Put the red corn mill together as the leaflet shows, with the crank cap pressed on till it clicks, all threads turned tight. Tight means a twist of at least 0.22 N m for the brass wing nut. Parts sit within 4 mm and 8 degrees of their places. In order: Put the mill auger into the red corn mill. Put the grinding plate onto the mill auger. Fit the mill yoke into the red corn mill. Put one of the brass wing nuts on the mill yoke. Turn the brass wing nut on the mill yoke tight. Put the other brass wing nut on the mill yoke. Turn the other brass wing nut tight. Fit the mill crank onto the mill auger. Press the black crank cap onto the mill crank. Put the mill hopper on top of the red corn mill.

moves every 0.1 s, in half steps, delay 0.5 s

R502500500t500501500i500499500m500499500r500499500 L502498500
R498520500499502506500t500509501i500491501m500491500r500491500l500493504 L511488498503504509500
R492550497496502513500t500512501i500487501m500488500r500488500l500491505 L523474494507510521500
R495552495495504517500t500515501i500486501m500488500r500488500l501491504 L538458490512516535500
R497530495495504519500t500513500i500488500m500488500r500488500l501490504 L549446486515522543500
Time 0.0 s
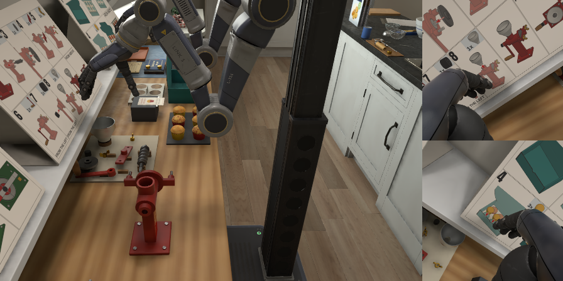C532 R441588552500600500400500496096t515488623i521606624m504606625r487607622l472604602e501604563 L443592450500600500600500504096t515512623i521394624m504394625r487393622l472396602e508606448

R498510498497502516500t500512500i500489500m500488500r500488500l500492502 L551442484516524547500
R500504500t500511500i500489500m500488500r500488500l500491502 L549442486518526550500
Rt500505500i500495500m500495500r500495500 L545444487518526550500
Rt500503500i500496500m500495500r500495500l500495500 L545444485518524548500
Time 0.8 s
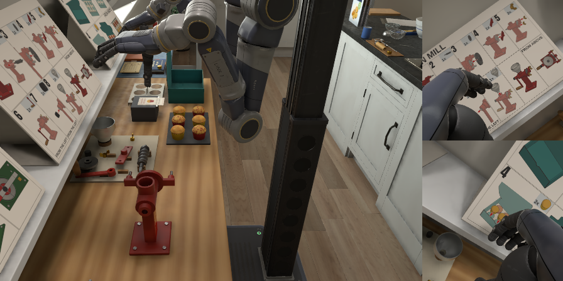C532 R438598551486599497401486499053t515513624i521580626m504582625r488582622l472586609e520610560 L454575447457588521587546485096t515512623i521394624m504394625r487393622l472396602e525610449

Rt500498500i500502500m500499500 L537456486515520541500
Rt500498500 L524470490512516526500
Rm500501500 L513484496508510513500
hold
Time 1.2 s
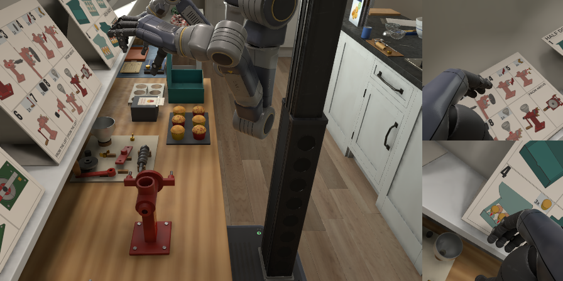C532 R438598551486599496401486499044t515518624i521576625m504578625r488578622l472580610e520610560 L464560445433560543557579478096t515512623i521394624m504394625r487393622l472396602e536611454

hold
hold
hold
hold
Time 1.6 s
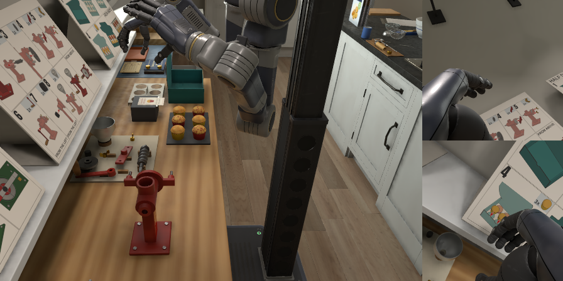C532 R438598551486599496401486499045t515517624i521577625m504577625r488578622l472580609e520610560 L470552443427541555536591480096t515512623i521394624m504394625r487393622l472396602e536611455

L504498501
hold
R504498501
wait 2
R502500500 L504500501
R502506500e502508500 L502506500e502506500
R502518500e502518500 L502518500e500518500
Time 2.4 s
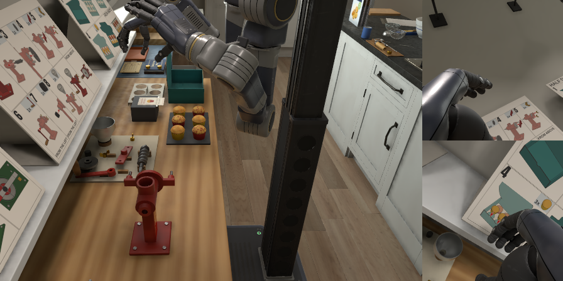C532 R438598551486599497401486499046t515516624i521578625m504578625r488578622l472580610e520610560 L470552443427540556535592481096t515512623i521394624m504394625r487393622l472396602e536611455

R502528500e500530500 L502528500e498530500
R502538500e502538500 L504538503e502538502
R502548500e509542497 L502548500e507540505
R502550500e511542498 L502550500e509540506
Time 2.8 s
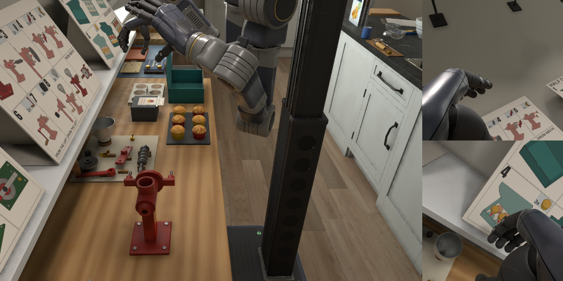C532 R438598551486599496401486499046t515516624i521578625m504578625r488578622l472580609e520610560 L470553443427540556535592481096t515512623i521394624m504394625r487393622l472396602e536611455

R502542500e504540499 L504544501e504540503
R504538501e500540500 L504538501e500540500
R502538500e502540500 L502538500e498540500
R502538500e500540500 L502538500e498540498
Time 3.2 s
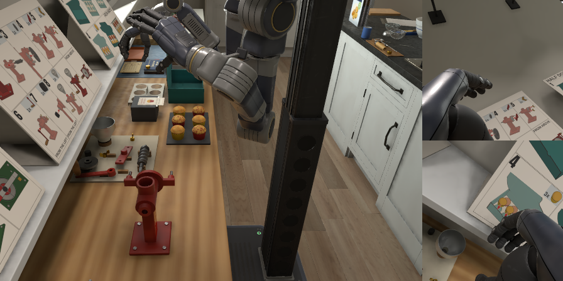C532 R438605551486599496401486499046t515516624i521578625m504578625r488578622l472580609e520616560 L470560443427540556535592481096t515512623i521394624m504394625r487393622l472396602e537616456

R502540500e500540500 L502540500e498540500
R502536500e498540502 L502538500e496542497
R502538500e498540502 L502538500e498540498
R502540500e500540500 L504540501e500540500
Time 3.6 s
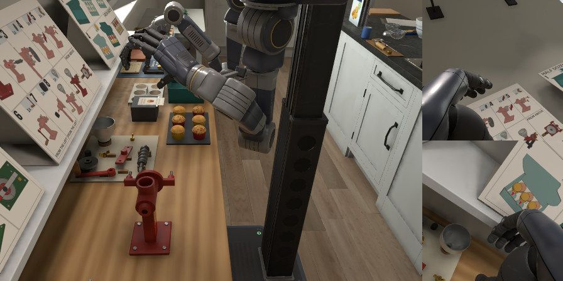C532 R438616551486599496401486499046t515516624i521578625m504578625r488578622l472580609e522627559 L470571443427540556535592481096t515512623i521394624m504394625r487393622l472396602e538627456

R502540500e502540500 L504540501e500540500
R502538500e500540500 L502538500e498540500
R502536500e498540500 L502536500e496540497
R502536500e498540500 L502536500e498540498
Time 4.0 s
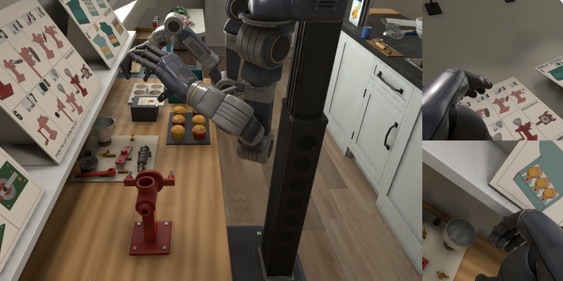C532 R438624551486599497401486499046t515516624i521578625m504578625r488578622l472580609e522634560 L470578443427540556535592481096t515512623i521394624m504394625r487393622l472396602e538634456

R502538500e500540500 L502538500e500540500
R502538500e500540500 L502538500e500540500
R502534500e496540501 L504534501e496540497
R502526500e487538504 L504526501e487540492
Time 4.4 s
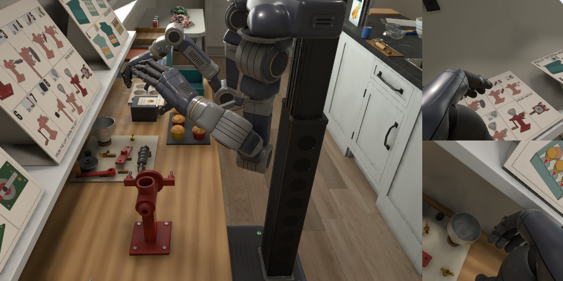C532 R438633551486599496401486499046t515516624i521578625m504578625r488578622l472580610e522642560 L470587443427540556535592481096t515512623i521394624m504394625r487393622l472396602e538643456

R502514500e489526502 L502516500e489528492
R502504500e496510501 Le494512497
hold
hold
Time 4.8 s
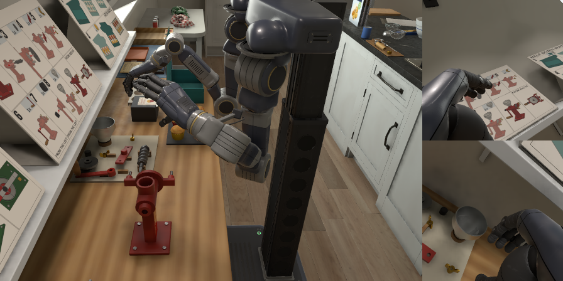C532 R438641551486599496401486499046t515516624i521578625m504578625r488578622l472580610e522651559 L470595443427540556535592481096t515512623i521394624m504394625r487393622l472396602e538651456

hold
hold
B498501501
B489503505
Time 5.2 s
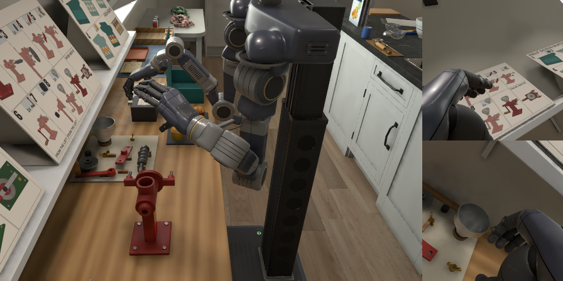C532 R438644551486599497401486499046t515516624i521578625m504578625r488578622l472580610e520656560 L470598443427540556535592481096t515512623i521394624m504394625r487393622l472396602e536657455

B474506512
L512498498500500502500 B460509519
B450511524
B445512526
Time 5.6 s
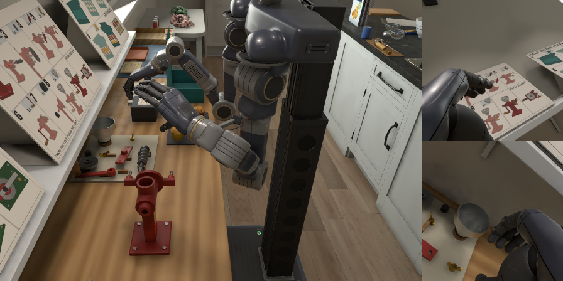C532 R438644551486599496401486499046t515516624i521578625m504578625r488578622l472580609e520656560 L470598443427540556535592481096t515512623i521394624m504394625r487393622l472396602e536657455

B444512527
B448512525
L493500503 B456510521
B468507515
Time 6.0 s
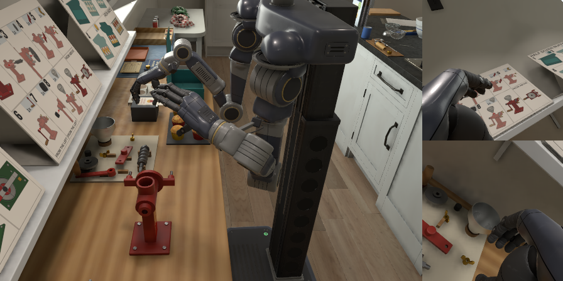C532 R449644544486599496401486495046t515516624i521578625m504578625r488578622l472580609e528656557 L485598438425540552536592482096t515512623i521394624m504394625r487393622l472396602e548657453

B483504508
hold
hold
hold
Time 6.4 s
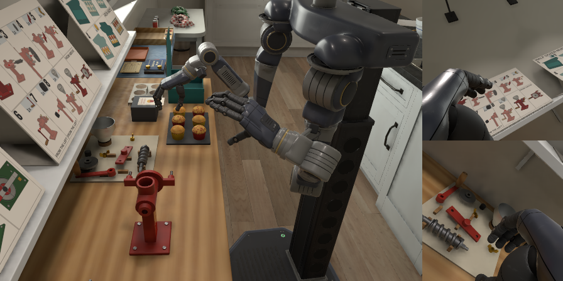C532 R471644531486599495402486487046t515516624i521578625m504578625r488578622l472580610e548656551 L515598428421539546537592485096t515512623i521394624m504394625r487393622l472396602e576657448

hold
hold
hold
hold
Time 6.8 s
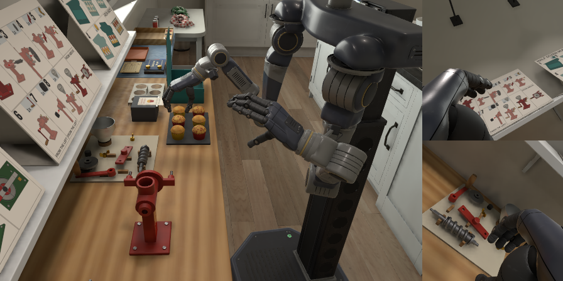C532 R477644528486599495402485485046t515516624i521578625m504578625r488578622l472580610e556656549 L524598426420539545537592486096t515512623i521394624m504394625r487393622l472396602e587657447

hold
hold
hold
R485516493500502498500
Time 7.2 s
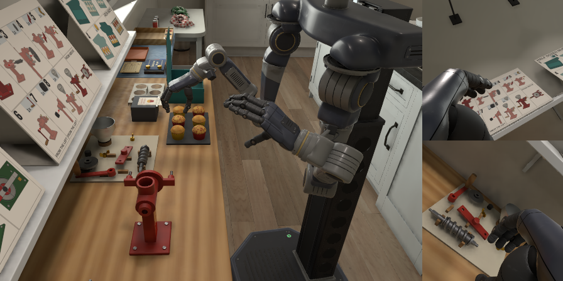C532 R476644529486599495402486485046t515516624i521578625m504578625r488578622l472580609e555656549 L523598426420539545537592486096t515512623i521394624m504394625r487393622l472396602e586657447

R462534487499504496500
R442550480499506494500
R433558479499508492500
R431560476499506492500
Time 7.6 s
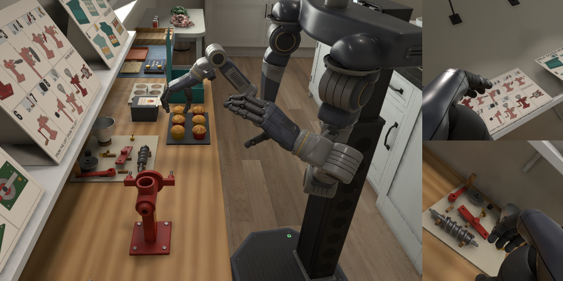C532 R476644529487599495402486485046t515516624i521578625m504578625r488578622l472580609e555656549 L523598426420540545537592486096t515512623i521394624m504394625r487393622l472396602e586657447

R431560476499506494500
R431562476501508494500
R433558477501508494500
R448544483499506496500
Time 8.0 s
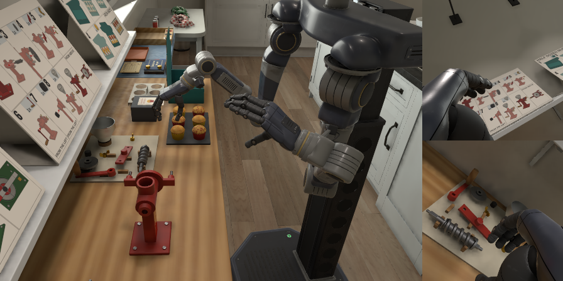C532 R466653525491599495401490488046t515516624i521578625m504578625r488578622l472580609e553656549 L523598426420540545537592486096t515512623i521394624m504394625r487393622l472396602e586657447

R469528489498504498500
R487512496
hold
hold
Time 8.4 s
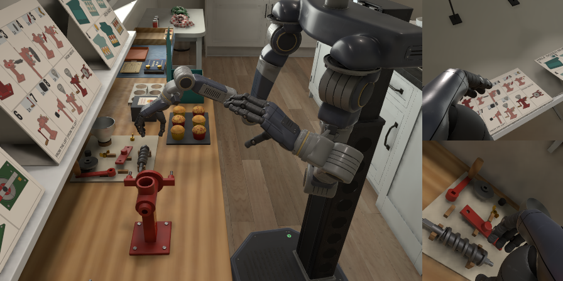C532 R449668519498600495400498494046t515516624i521578625m504578625r488578622l472580609e542653547 L523598426420540545537592486096t515512623i521394624m504394625r487393622l472396602e586657447

hold
R502510500
R502522500
R500532500
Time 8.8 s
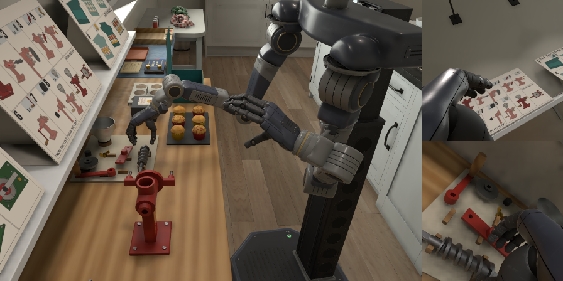C532 R445672518499600495400499496046t515516624i521578625m504578625r488578622l472580610e539652547 L523598426420540545537592486096t515512623i521394624m504394625r487393622l472396602e586657447

R500536500502500500500
R502540500
R502538500
R502528500
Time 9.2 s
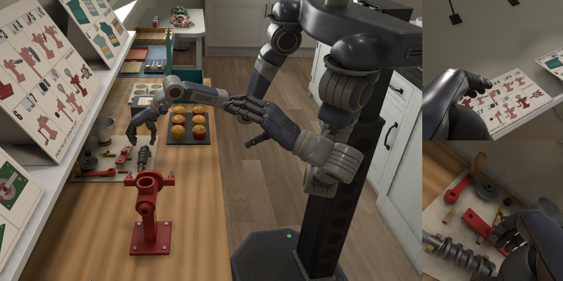C532 R445673518499600495400499496046t515516624i521578625m504578625r488578622l472580609e539652547 L523598426420540545537592486096t515512623i521394624m504394625r487393622l472396602e586657447

R502516500
R502506500
hold
hold
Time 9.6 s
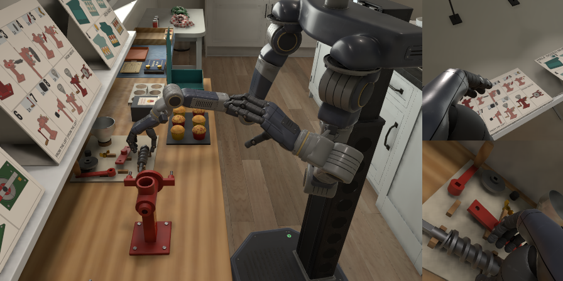C532 R445682518499600496400499496046t515516624i521578625m504578625r488578622l472580610e542653547 L523598426420540545537592486096t515512623i521394624m504394625r487393622l472396602e586657447

hold
hold
R502502500t500505500i500496500m500495500r500495500l500496500
R502504500498500502500
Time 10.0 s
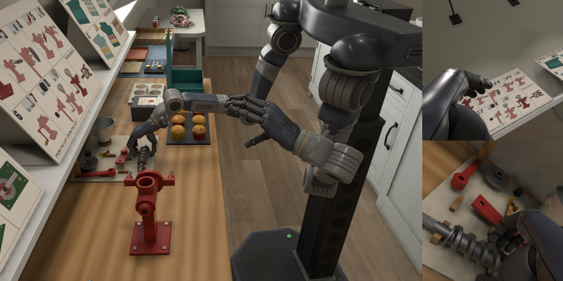C532 R445685518499600495400499496047t515516624i521578625m504578625r488578622l472580609e543653547 L523598426420540545537592486096t515512623i521394624m504394625r487393622l472396602e586657447

Rt500505500i500496500m500501500r500495500l500496500
R502500500t500504500i500496500m500501500r500495500l500496500
Rt500504500i500496500r500495500l500496500
Ri500496500r500495500l500496500
Rt500499500i500496500r500494500l500495500
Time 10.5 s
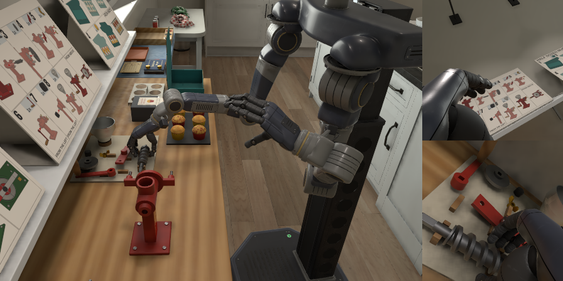C532 R445685518499600495400499496043t515518624i521576625m504577625r488576622l472578610e543653547 L523598426420540545537592486096t515512623i521394624m504394625r487393622l472396602e586657447

Ri500496500r500499500l500495500
Ri500496500l500495500
Rt500509498i500497499m500498499l500501500
Rt502523494i500490497m500494498r500498499
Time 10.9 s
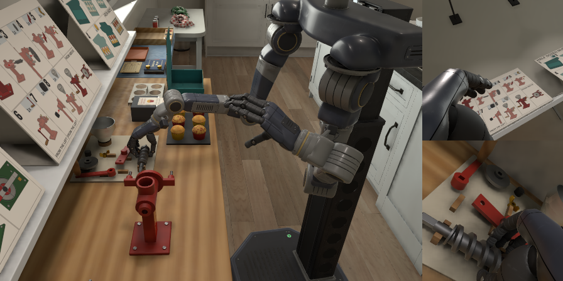C532 R445685518498600495400498496036t515523624i521571625m504578625r487570622l472573609e544653547 L523598426420540545537592486096t515512623i521394624m504394625r487393622l472396602e586657447

Rt503535488i499483495m500490498r500496499
Rt504535487i499480494m500490498r501494498
Rt504534487i499478493m500489498r501492498l500499500
hold
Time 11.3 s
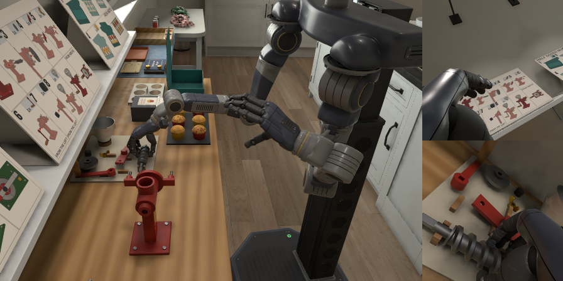C532 R444685517498600495400498496036t515521624i521568625m504578625r487568622l472567610e543653547 L523598426420540545537592486096t515512623i521394624m504394625r487393622l472396602e586657447

Rt504534486
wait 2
R505468497
R508440487
R519424459
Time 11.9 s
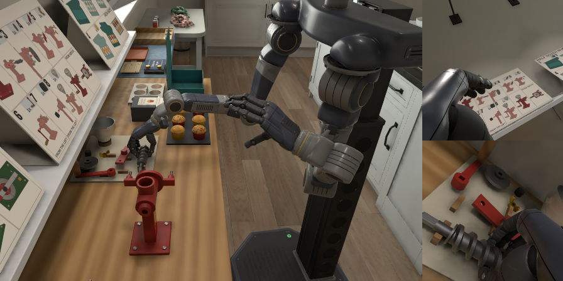C532 R444686517498600494400498496030t515526624i521568625m504575625r487569622l472569610e543653547 L523598426420540545537592486096t515512623i521394624m504394625r487393622l472396602e586657447

R532430430500500500500i499476491m500498499r500492498
R539434415
R537438411
R538444409
R540446409498500498500
